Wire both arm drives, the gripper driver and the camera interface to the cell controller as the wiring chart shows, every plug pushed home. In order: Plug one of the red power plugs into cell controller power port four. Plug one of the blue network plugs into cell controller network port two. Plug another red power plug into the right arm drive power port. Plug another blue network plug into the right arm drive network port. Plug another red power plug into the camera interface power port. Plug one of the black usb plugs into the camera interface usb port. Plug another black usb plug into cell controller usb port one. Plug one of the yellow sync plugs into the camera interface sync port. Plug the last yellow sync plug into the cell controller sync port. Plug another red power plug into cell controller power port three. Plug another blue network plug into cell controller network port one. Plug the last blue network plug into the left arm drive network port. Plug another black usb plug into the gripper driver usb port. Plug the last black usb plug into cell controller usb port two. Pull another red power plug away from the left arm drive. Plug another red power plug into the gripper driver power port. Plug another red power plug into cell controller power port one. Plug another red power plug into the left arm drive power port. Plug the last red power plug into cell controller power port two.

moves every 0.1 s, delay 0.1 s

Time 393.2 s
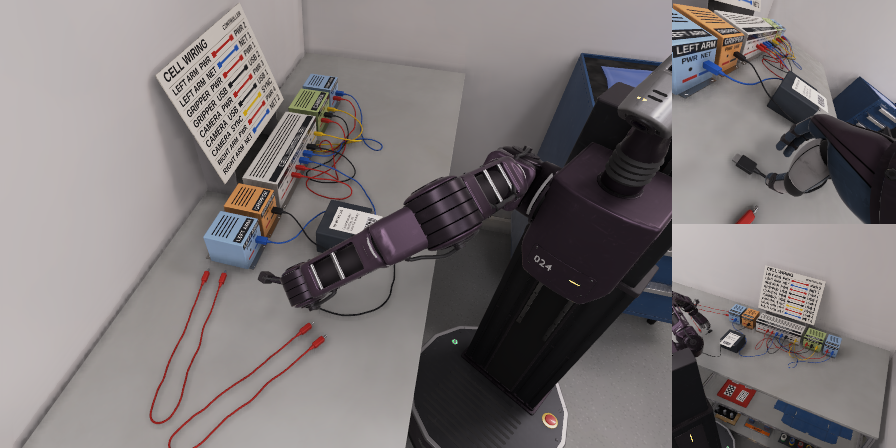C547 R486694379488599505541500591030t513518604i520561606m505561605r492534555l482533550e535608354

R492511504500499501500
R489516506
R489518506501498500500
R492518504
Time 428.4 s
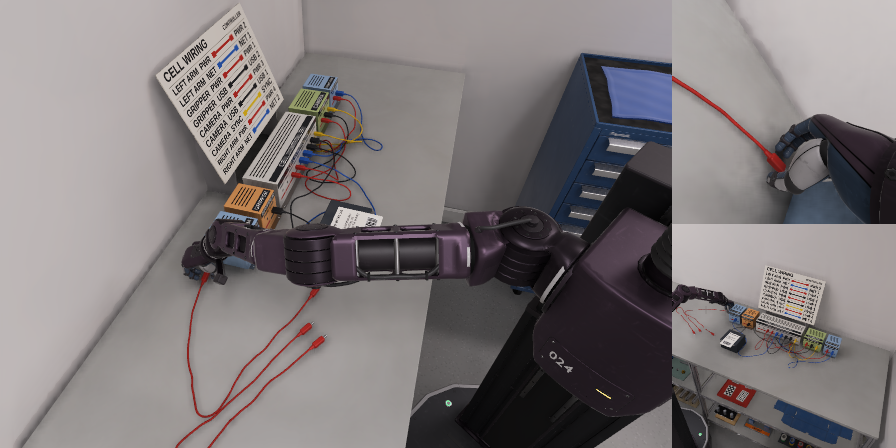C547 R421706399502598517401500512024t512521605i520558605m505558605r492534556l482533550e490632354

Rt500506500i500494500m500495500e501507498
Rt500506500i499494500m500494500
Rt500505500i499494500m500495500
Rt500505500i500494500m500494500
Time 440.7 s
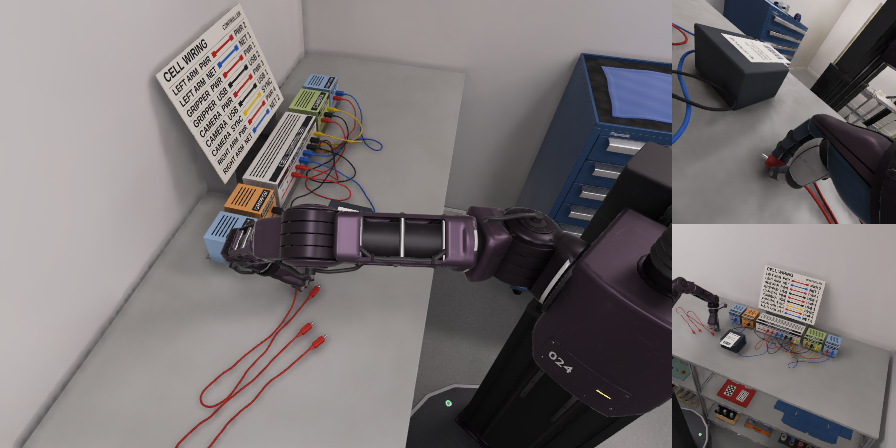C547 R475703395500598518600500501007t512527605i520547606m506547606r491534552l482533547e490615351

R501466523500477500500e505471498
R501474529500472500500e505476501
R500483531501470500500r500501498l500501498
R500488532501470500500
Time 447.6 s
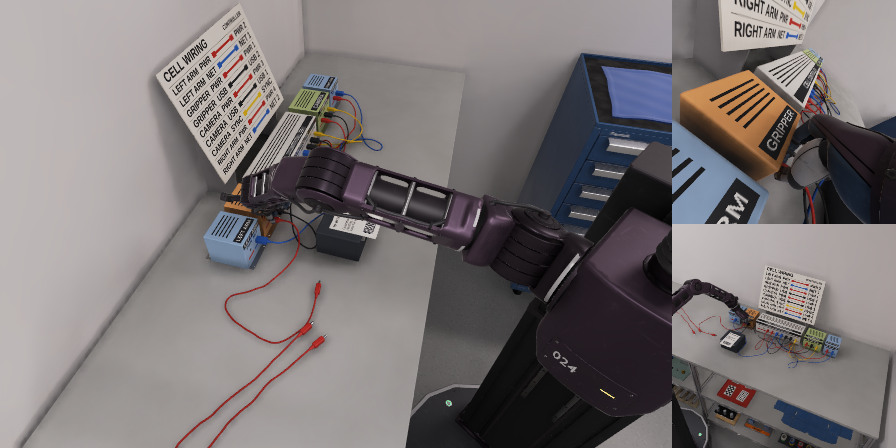C547 R457697438493600501525500597005t506529604i518546606m508547605r492536547l481535542e494614376

R501500497
R503499496
R504499496
R504499497
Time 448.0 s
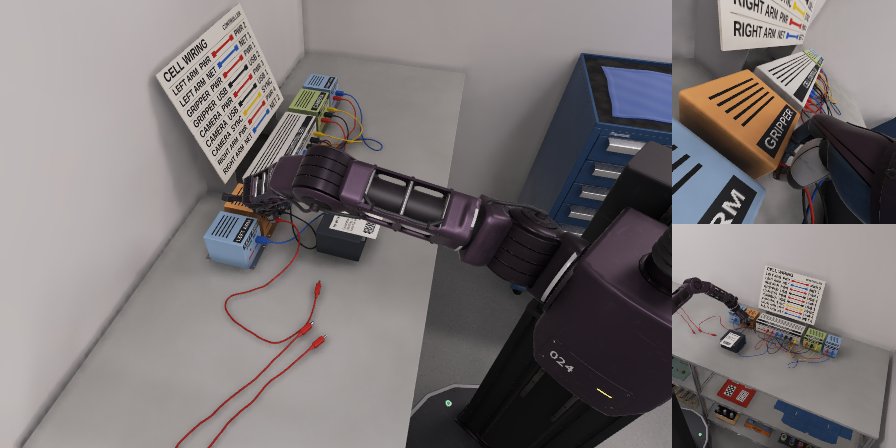C547 R457697438493600501524501597006t508528604i519546606m508547605r492536547l481535542e494612375

Rt506527488
hold
hold
Rt502514495i499492497m498493497
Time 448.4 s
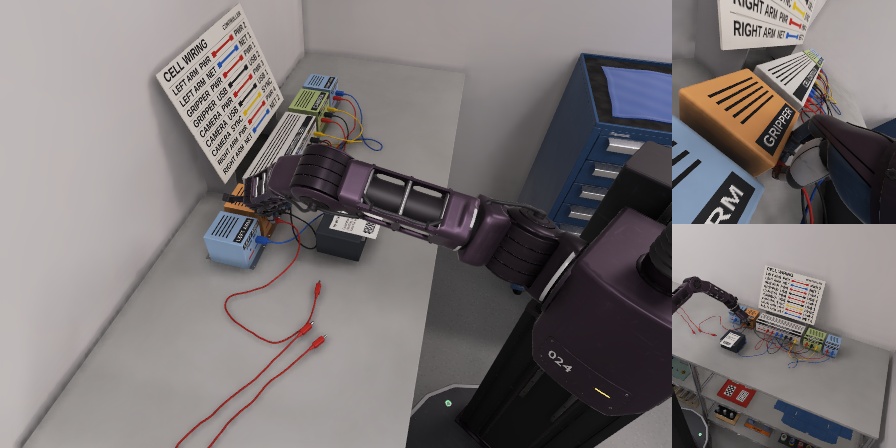C547 R457697437493600501524501597006t509528604i519547606m508547605r492536547l481535542e494611375

R503498498t500499500i500499500m500499500
R503497498t500498500i500502500m500502500
R503495499t500496500i499504500m500504500
R504489499t501495500i500510500m500508499r500500501l500500501
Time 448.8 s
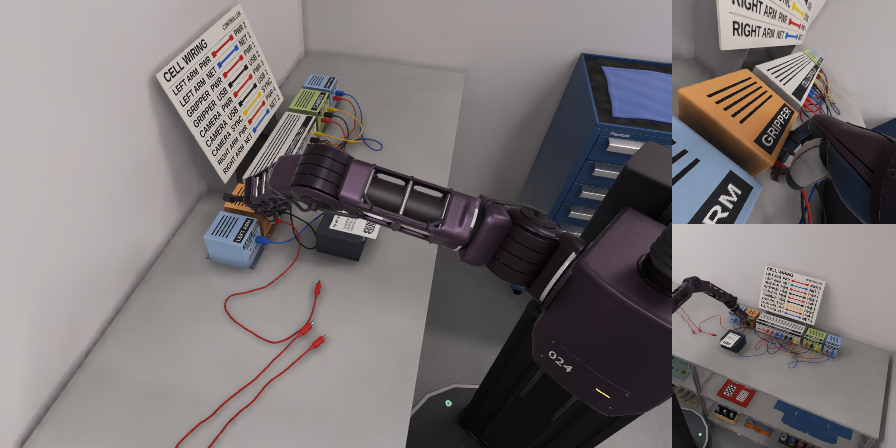C547 R458696437493600501524500597011t509525605i519549606m508549606r492536547l481535542e494611375

R505484498t502495499i500509499m500506499r500497503l501498504
R508481497t503499500i500504499m499503500r500499504l500499503
R511482496t502502500i500500499r500498506l501499505
R508488497m497499500
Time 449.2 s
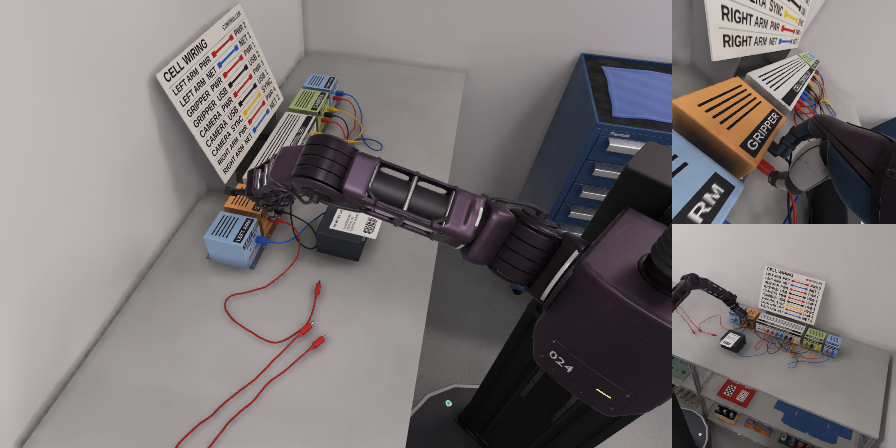C547 R461690436492600501524501597021t512522604i519555605m508555605r492535551l482534546e495604373

Rr500499504l501499503
Rl500499502
R501500499r500500502l500500501
Rl500500501
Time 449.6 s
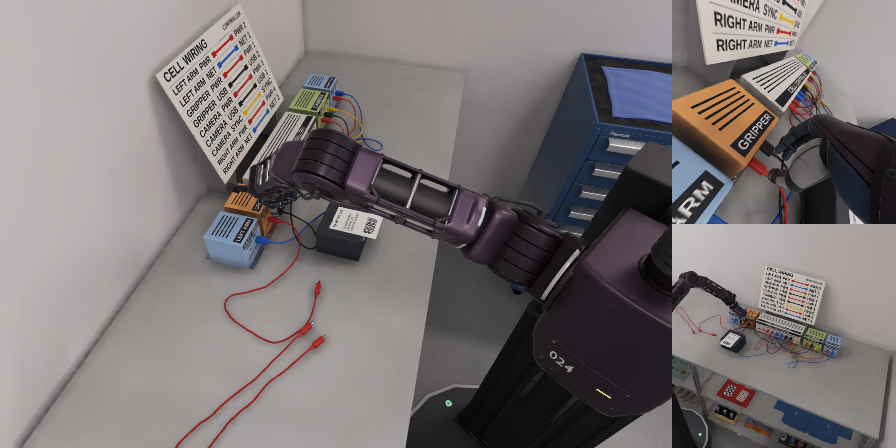C547 R461689436493600501524501597018t512524604i519555605m505555605r492534555l482533549e495603373

hold
R500502499501500502500
R498508498503502507500
R497514498503503509500
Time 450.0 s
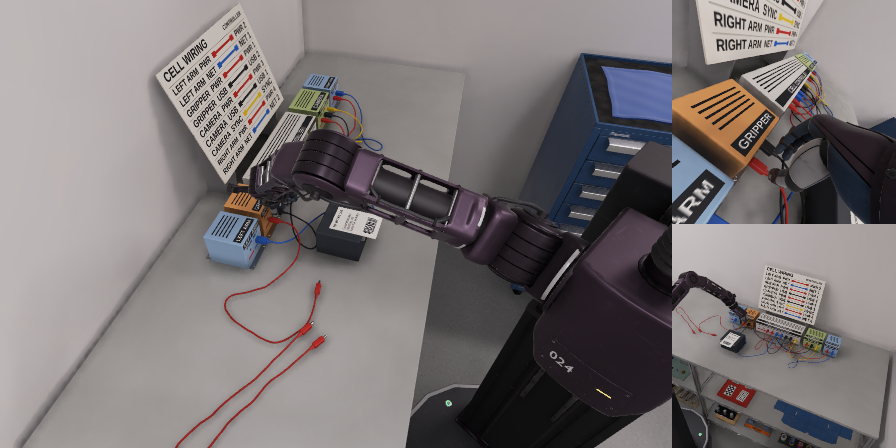C547 R461690436489599503525500597018t512524605i519555605m505555605r492534556l482533550e495604371

R497516498503502507500
R499515499502501504500
R500512500
R500508500
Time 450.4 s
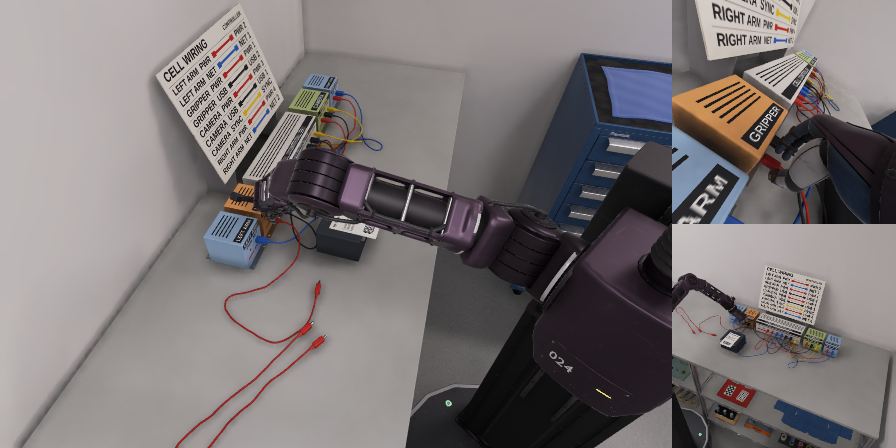C547 R460696436482598506527499596018t512524605i519555605m505555605r492534556l482533550e493609369

hold
hold
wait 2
Rt501505500i501496500m500495500
hold
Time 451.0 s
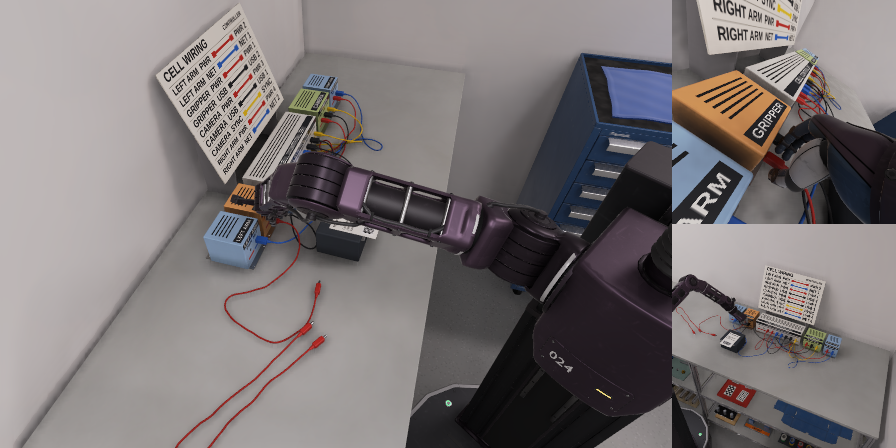C547 R459697436482598506527499596017t512525605i520554605m505554605r492534556l482533550e493610370

Rt500505500i500496500
Rt500505500i500495500m500495500
Rt500500499i500495500m500500499
Rt500502500i500499500m500499500
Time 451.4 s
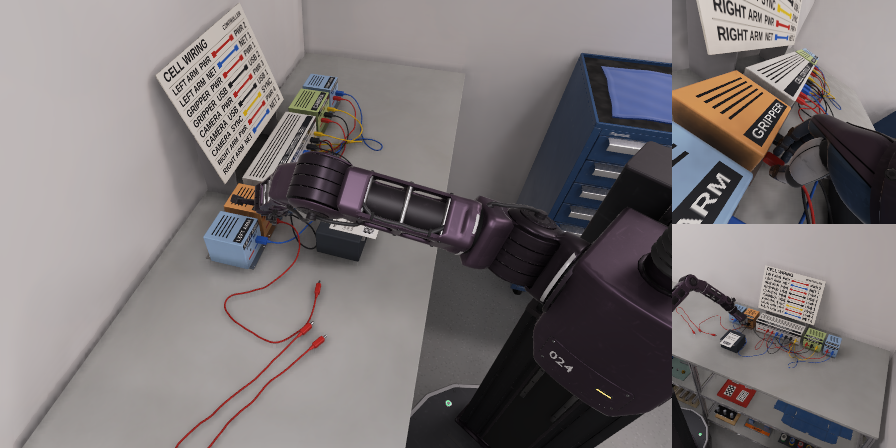C547 R459697436482598506527499596009t513528605i520550606m505550606r492534556l482533550e493610370

Rt501509497i499498499m500497498r500500499l500500499
Rt502516494i498495497m500493497r500500497l500500498
Rt502520493i498492497m499491496l501500498
Rt502518493l501500498
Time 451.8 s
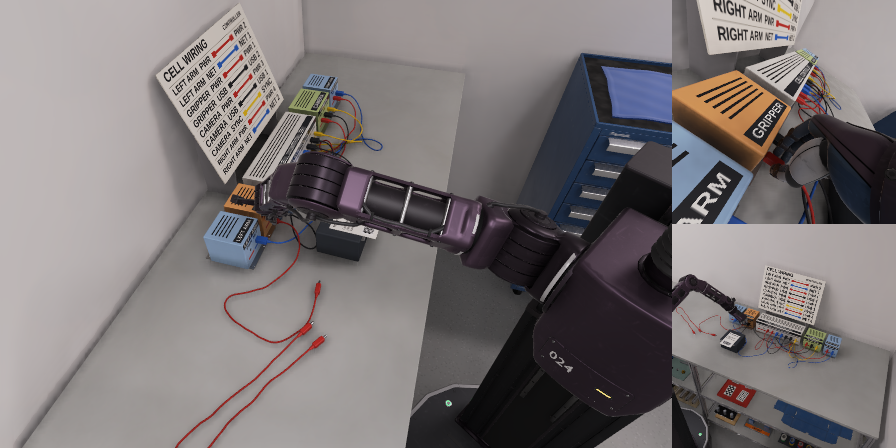C547 R459697436482598506527499596007t513530604i520550605m506550605r492534553l482533548e493610370

Rr500500498l501501498
Rr500500498
Ri499492497r500500498l500500498
hold
Rr500500498l500500498
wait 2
Rt502523490i498489496m500488495r500501498l500501499
Rt503525489i498488495m500488494
R499499500m500487494l500501499
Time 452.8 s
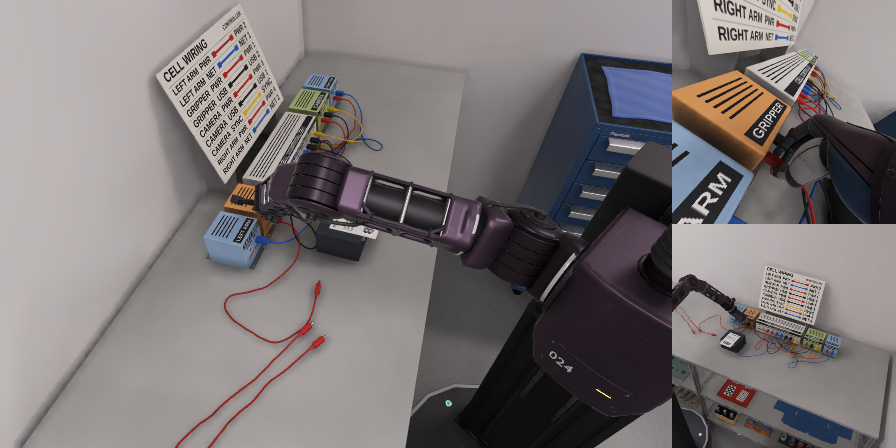C547 R459697436482598506527499596006t513530604i519549605m505549605r492534548l482534544e493610370

R497499500t503525488i498488495r499501499
R495499500
R493500499
R492500499
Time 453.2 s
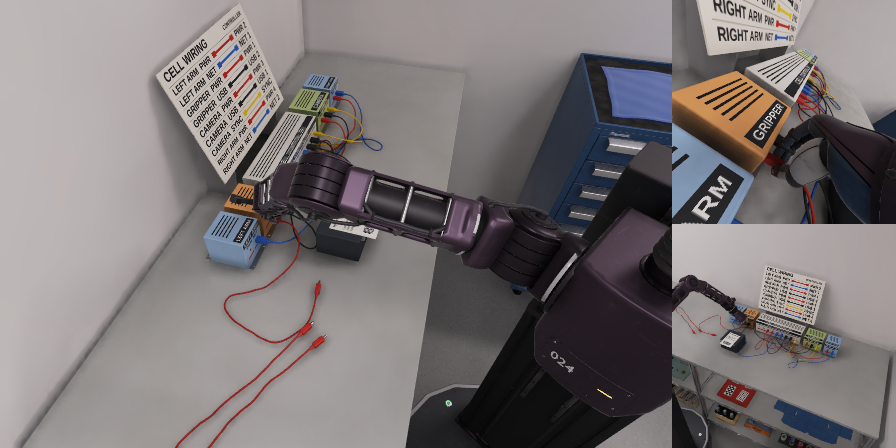C547 R459697436483598506527499596006t511530604i519549605m507549605r491535548l482535543e493611370

R490500499
R489500500
R489500499
R491500499
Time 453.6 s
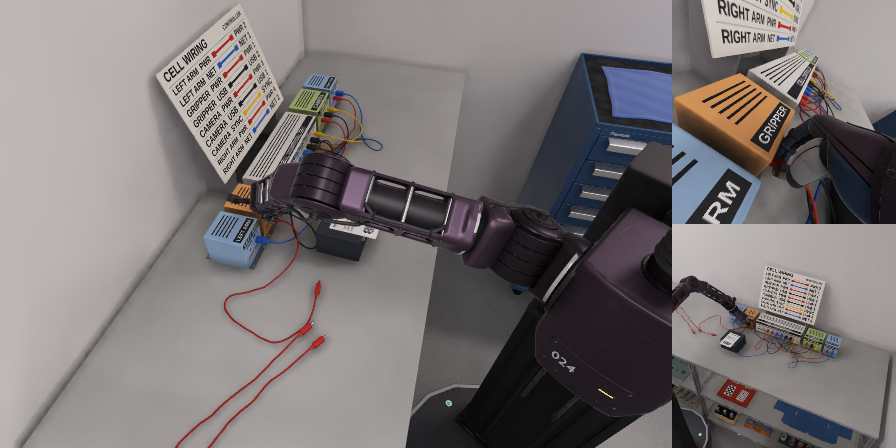C547 R457697437483598506528499596006t509530604i519549605m507549605r491535548l482535543e493612371

R492500498t508525489m498486493r500501499
hold
hold
R495500498
R498500498t510525488m497486492
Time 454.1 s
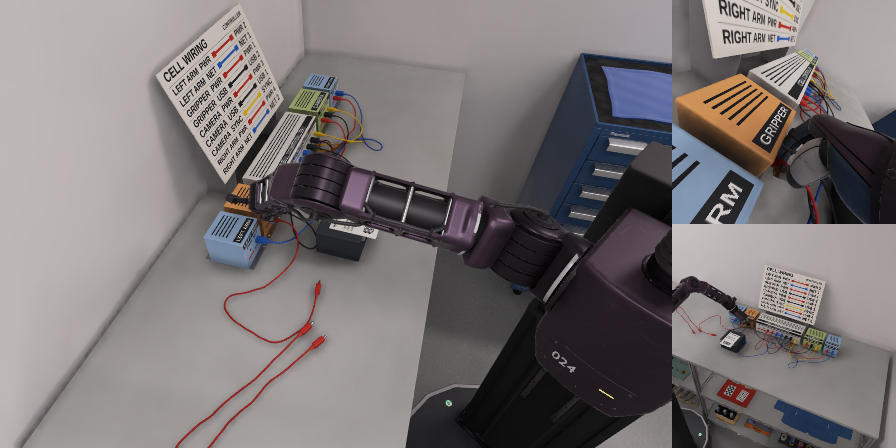C547 R457697437483598506528499596006t509530604i519549605m507549605r491536547l482535543e493612371

R501500497
R503499497
hold
hold
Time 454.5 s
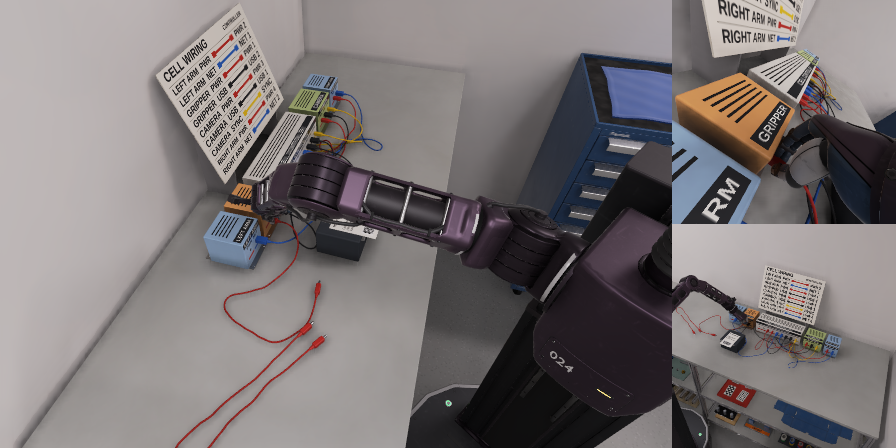C547 R458697436482598506527499596006t512530604i519549605m507549605r491536547l482535543e493611370

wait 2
Rt505519492i499491496m498489494
R501498499t502507498i500497499m499496498
R501497499t500499500i500501500m500501500
R502495499t500497500i499503500m500503500
R503488498t500496500i500504500m500504500
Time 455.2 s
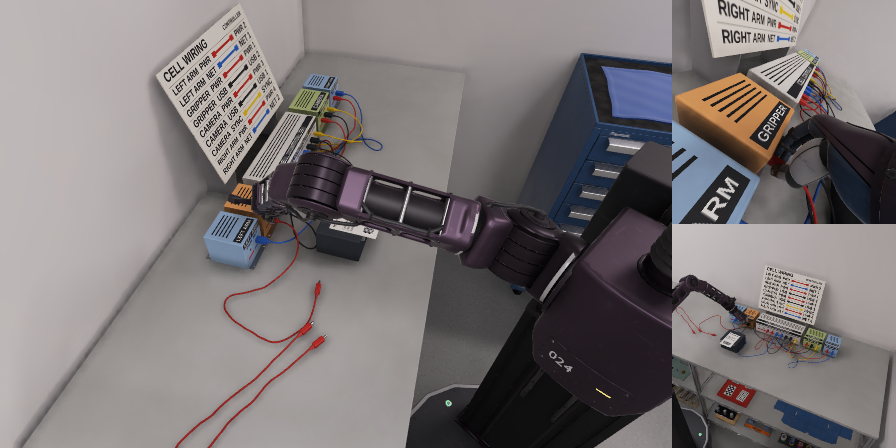C547 R458697436482598506527499596010t512529604i520551605m507551606r491536547l482535543e493610370

R505483498i500503500
R509480497t500497500i500501500m500503500r500500501l500500501
R511482497m499501500r500499503
R508488497l500499504
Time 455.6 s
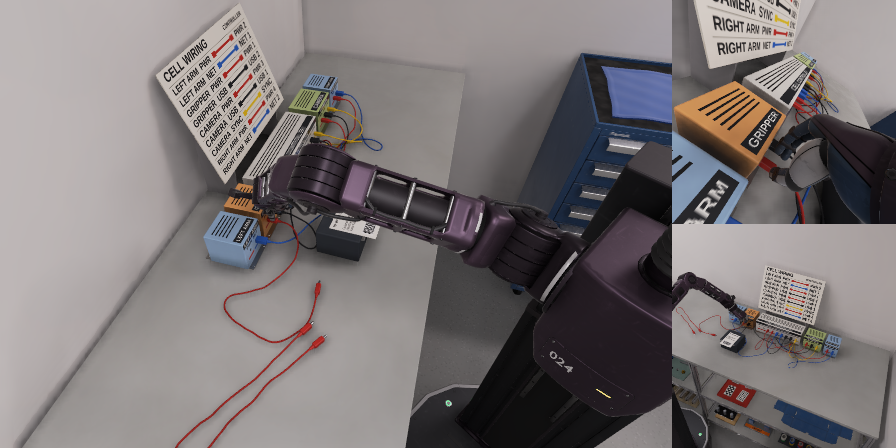C547 R460690436482598506527499596016t512525604i519554605m507554605r491536547l482535544e494603368

Ri500501500m499500500r500499505l500499503
Rt501500500m499500500
Rr500500503l500500501
Rl500500501
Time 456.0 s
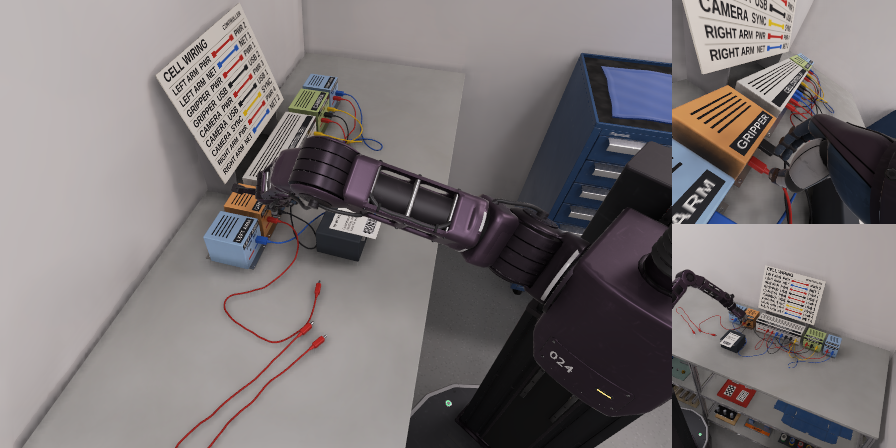C547 R461689435482598506527499596017t512525604i519554605m506555605r491534552l482534547e494602368

R503499496500503500500t500496500i501504500m500504500r500500502l500500501
R506498489500510501500l500500501
R510498479500517501500l501500501
R514497469500523500500i500501500l501500501
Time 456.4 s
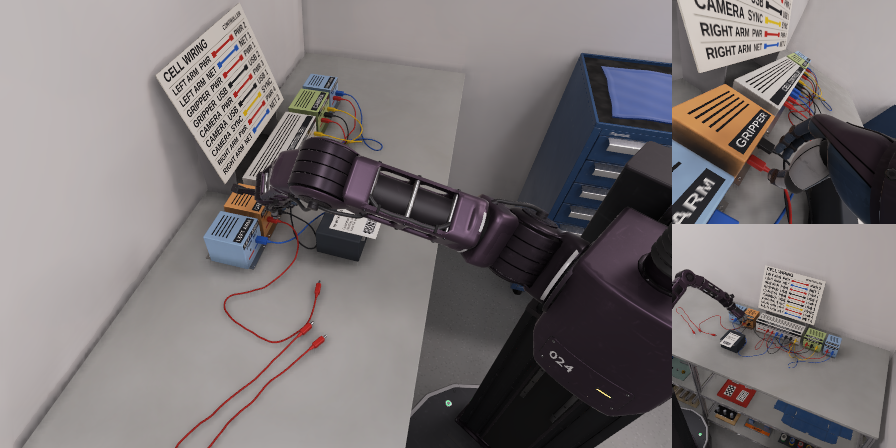C547 R463688433482598507535500594024t512521604i520558605m505558605r492534554l481534548e494602364

R517497462500527499500r500499501
R519497458500529499500l500500501
R519497457500530500500
R520498457499530500500e501496481
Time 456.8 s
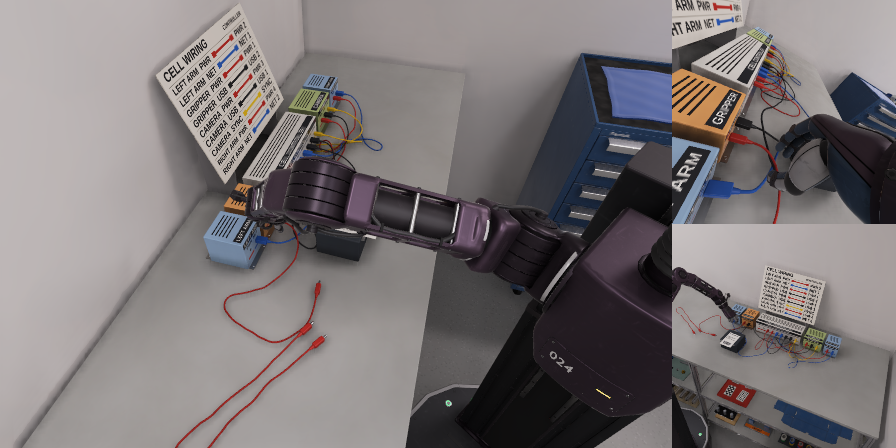C547 R470687419486598513566499575025t512521604i520558605m505559605r492534555l482534549e493601352

R520500457499530500500
R520501458499530499500l500499501
R519502459500530499500
R519503458500530499500
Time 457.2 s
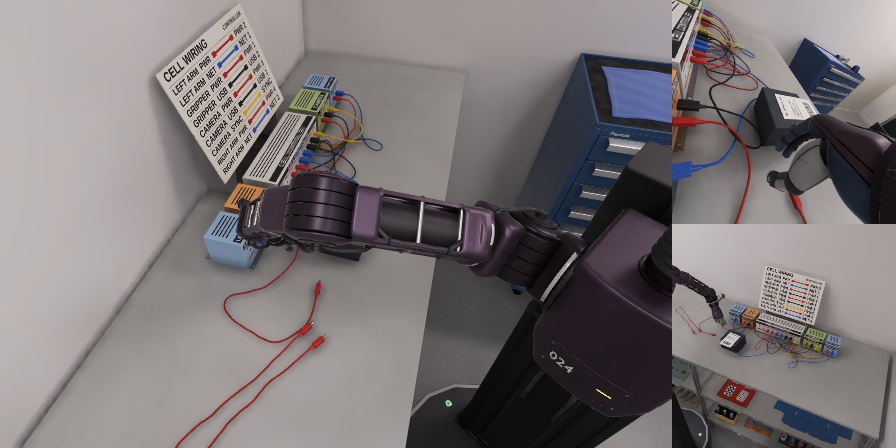C547 R478688402492598517590500543025t512521604i520558605m505559605r492534556l482533550e494600345

R518504460499529500500l501500500
R517506463499529500500
R513509472499525500500
R509513483500521500500
